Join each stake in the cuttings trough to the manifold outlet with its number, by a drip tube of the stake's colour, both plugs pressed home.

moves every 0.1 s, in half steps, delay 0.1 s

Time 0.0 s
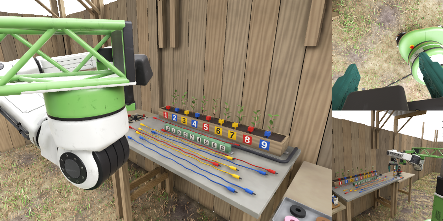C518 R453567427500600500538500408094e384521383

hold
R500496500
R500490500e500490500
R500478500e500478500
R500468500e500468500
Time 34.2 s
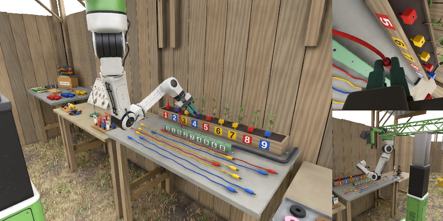C518 R539597534563577509574437523012e445583480

R411504545569542523500e488518439
R418504540566542526500
R425506538563540529500
R437508532560538531500
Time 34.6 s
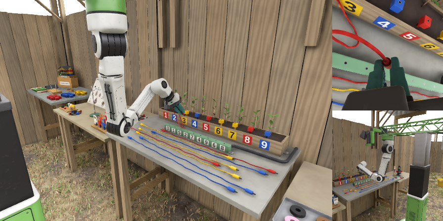C518 R520598543556577529582452470012e442587467

R451514523556534532500
R467526517546528530500
R479536509537522525500
R491544504526516521500
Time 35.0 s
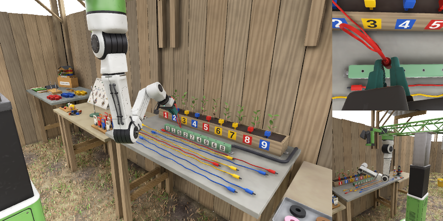C518 R511602548549574546578486439012e453589450

R498546500515510514500
R498546501509506506500
R500542500503502503500
R500528498e511496488
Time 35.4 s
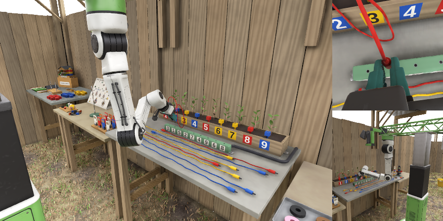C518 R510613549546573550574500433012e459588441

R500514498500500500500e510498492
R500506500
hold
hold
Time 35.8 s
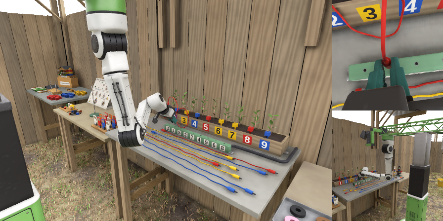C518 R510615549546573550574500433012e461588440

hold
R500502500
R500506500
R500510498502500499500
R500512498
R500514498
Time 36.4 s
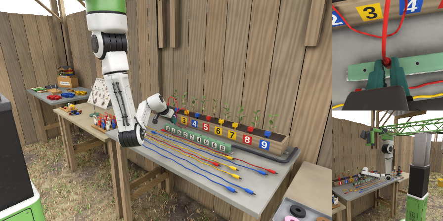C518 R510616548547572551574500433012e461588439

R500518500
R500524498
R499530498500500502500
R500536498497500503500
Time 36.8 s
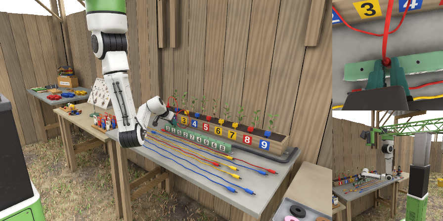C518 R510619548547572552574500433012e461588438

R501540496
R497540497
R494534499
R497536497
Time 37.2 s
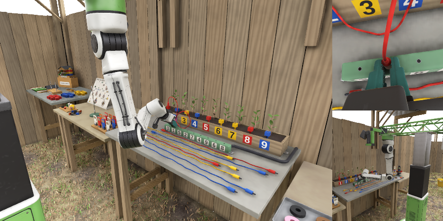C518 R511621548548570553574500433013e462587436

R499536496
hold
R497530497490500508500
R496514499
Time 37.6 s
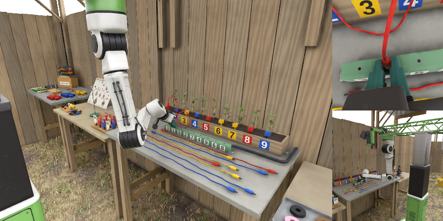C518 R511622548548569553574500433013e462587436

R498498500492500506500e500500510
R498494500
R498492500
R498492500500500500500
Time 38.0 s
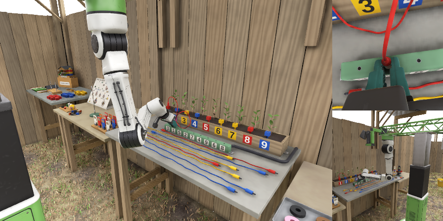C518 R511622548546573551574500433012e462588438

hold
hold
R498492500502500499512
hold
hold
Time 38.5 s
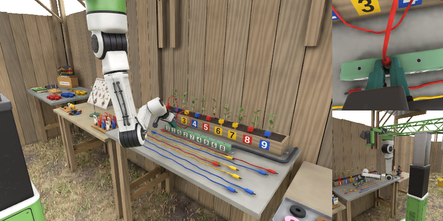C518 R511622548546573551574500432012e462587438

hold
hold
hold
hold
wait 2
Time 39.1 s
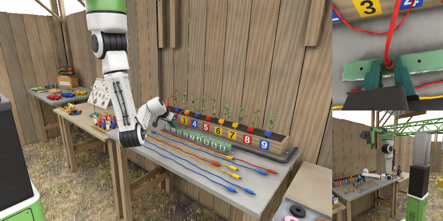C518 R510620549547572551574500433024e462587438

hold
R499498496
R494492492
R482478481
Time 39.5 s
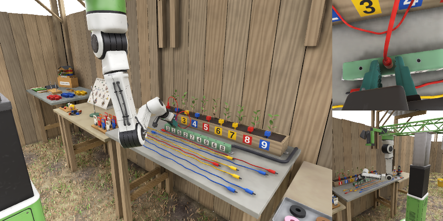C518 R510620548547572551574500433024e462587437

R471460468
R465444459
R463432456
R466430463501502504520e517492473
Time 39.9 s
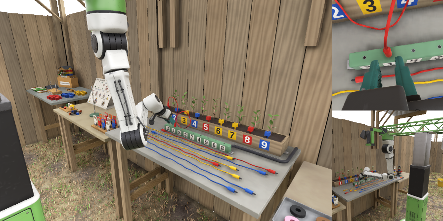C518 R504611541547572551574500433024e466585429

R472434473504504509500
R480446487510510517500
R489458502517516525500
R492470515522522536500
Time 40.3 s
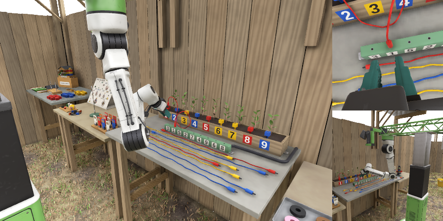C518 R499599536544573552571508430024e467585427

R491476519528528548500
R491482520529534558500e471510526
R491488522530538565500e473508526
R491494522526540570500e472508530
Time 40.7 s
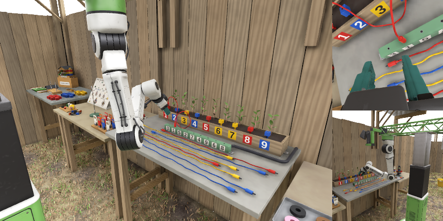C518 R497594540528575560542547422044e459587433

R491494522522542571500
R491494520520542573500
R491494520515540574500
R493494521511538575500
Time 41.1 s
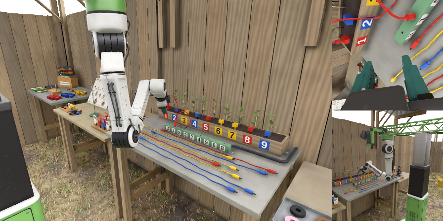C518 R495593545508574567487568427044e453589441

R495494521506538578500
R495494519502538577500
R495496519498536576500
R496512518495532571500
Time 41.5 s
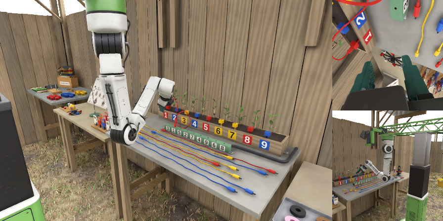C518 R494591549489570571440552439044e451589450

R497536514493528564500
R495560511491522553500
R496576507492516541500
R499584504494512527500
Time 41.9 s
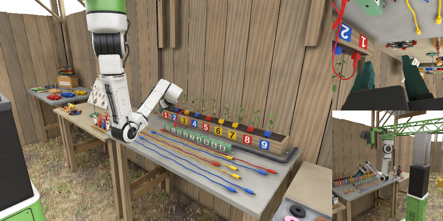C518 R493600553471563572411510455044e451589454

R500584502496506516500
R498570500499502506500
R500546500
R500524498
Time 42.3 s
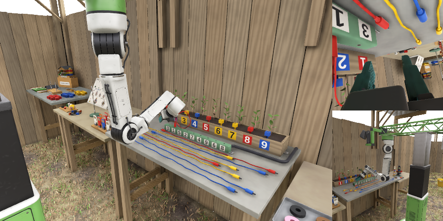C518 R493615553467561572409500458044e451589452

R500508500
hold
hold
hold
R500500502500500500475
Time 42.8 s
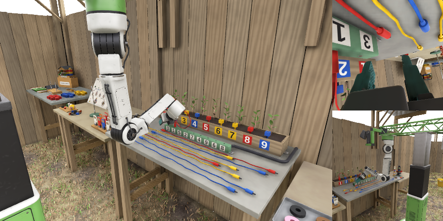C518 R493618553467562572409500458044e451589451

R498500501500498498500
R497498503500496498500
R497498505503494497500
R496502507503494497500
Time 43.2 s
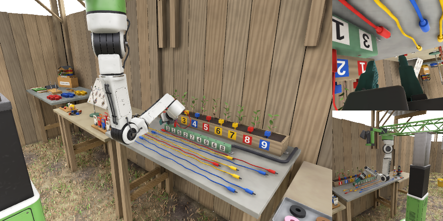C518 R492618554467562571410501457030e451589452

R497506505
R497512503500498498500
R498520501500498498500
R498526500
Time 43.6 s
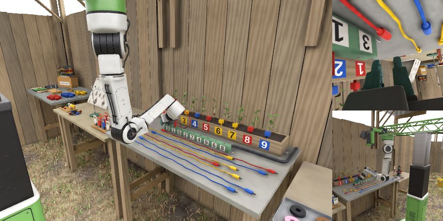C518 R491621555466562571411504454019e451589453

R500528500
R500530498
R500528500
R500528500
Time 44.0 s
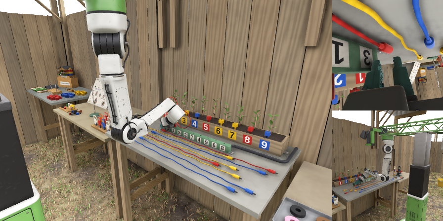C518 R491627555466561571411504454019e451589453

R500524500
R500516500
hold
R500502500
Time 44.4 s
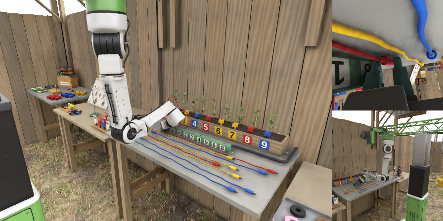C518 R491631555466561571411504454019e451589453

R500500500500500500481
hold
hold
hold
hold
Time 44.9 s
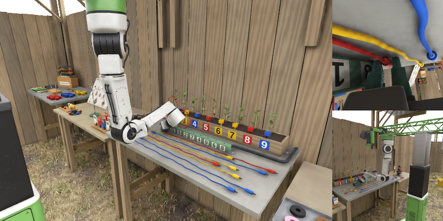C518 R491631555466561571411504454014e451589453

hold
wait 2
R500486498
R500466498
R502436499
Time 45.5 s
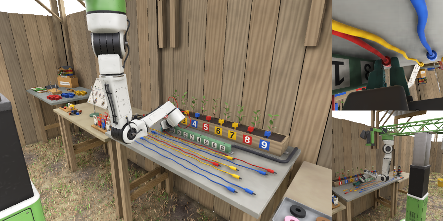C518 R492629555466561571411504454012e451589452

R505412497500498498500
R506398493502496492500
R509400488503494486500
R512426484504490476500
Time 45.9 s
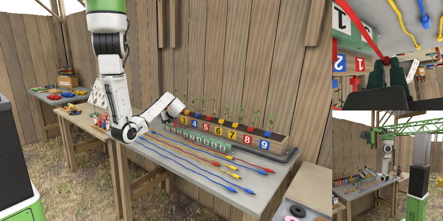C518 R493611554467562571412508453012e451589454

R517456481506484465500
R518480477506478450500
R518496476506472440500
R519504474504468433500e508502457
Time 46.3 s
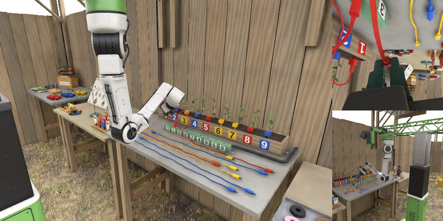C518 R496602549478568570425534443012e451589451

R521506472500464430500e512500451
R521504472496462429500
R523506473492462428500
R523506473490460430500
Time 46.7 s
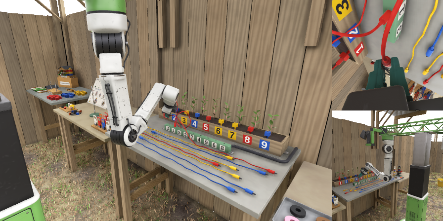C518 R500603543496576565468561427012e453589441

R525506471486458431500
R525504471481458434500
R525504473476458435500e527492465
R526506477474458438500
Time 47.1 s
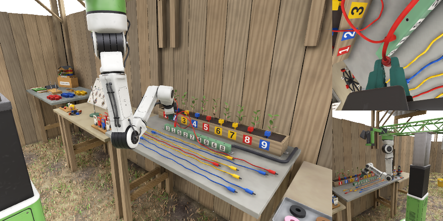C518 R505604538514579559516557420012e456588436

R529510482473458440500
R534518494471464448500
R536522504474468455500e516500512
R534526514477474466500e509502521
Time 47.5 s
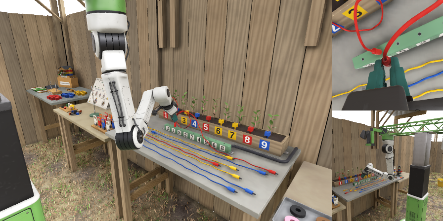C518 R512607535534580549562520424012e462587433

R531526518483482475500e502504525
R524526520489490485500
R519524517494494492500
R512516509
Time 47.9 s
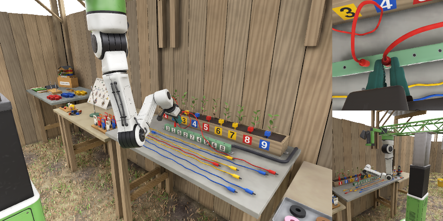C518 R518612538541580544572502431012e461588437

R505508503
hold
hold
R498500500
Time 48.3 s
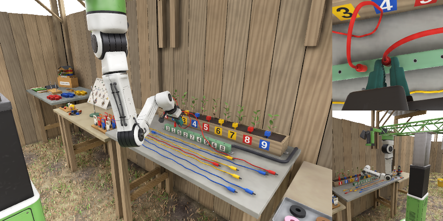C518 R520615539541580544573500431012e460588439

hold
R500500500
hold
hold
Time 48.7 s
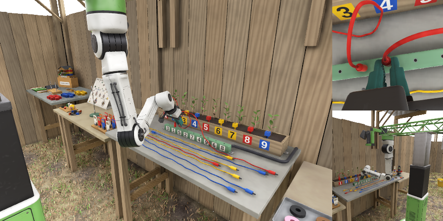C518 R519615539541580544573500431012e461588439

R500500500
hold
hold
R500502500500500498500
